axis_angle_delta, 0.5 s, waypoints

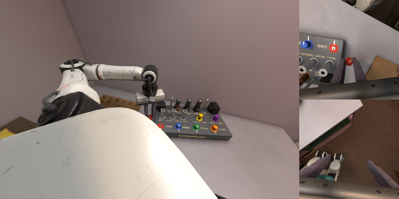R 330 -260 1092, 0 0 -100, 0 -100 0, 128. L 285 402 900, 0 1 -100, -97 25 0, 24. Base. Head 62 40. Camera 110 75 1337, 36 68 -64, 88 -47 0

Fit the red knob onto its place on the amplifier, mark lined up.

right position: 0.0 -0.1 0.0
left position: 3.7 -5.6 0.1; rotation: -0.01 -0.01 1.00 31.3; gripper: 0.0
base: 0.0 0.0 0.0
head: -0.2 0.0
